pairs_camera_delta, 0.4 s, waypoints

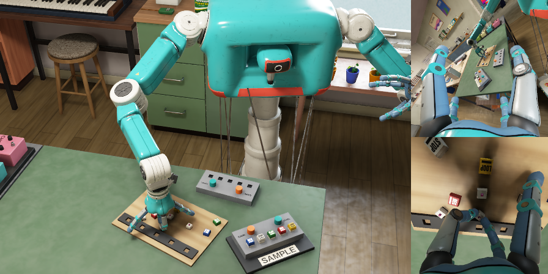R -127 253 1460, 3 79 62, 33 57 -75, 9, tips 0 -12 123, 93 0 112, 0 11 123, -94 0 110. L 504 -108 1416, -96 28 1, -17 -63 76, 126, tips 0 73 123, 73 0 123, 0 -73 123, -73 0 123. Base. Camera 1125, -2 -79 -62

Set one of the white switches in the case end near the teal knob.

R: position x=+7 y=-36 z=-15 rotation rx=+0.0 ry=-2.0 rz=-1.6 grip=-9 thumb thumb_x=+0 thumb_y=+7 thumb_z=-3 index index_x=-8 index_y=+0 index_z=+6 middle middle_x=+0 middle_y=-10 middle_z=-5 ring ring_x=+8 ring_y=+0 ring_z=+6 | L: position x=+0 y=+0 z=+0 rotation rx=-0.1 ry=+0.0 rz=+0.0 | base forward=+0 left=+0 turn_left=+0.0
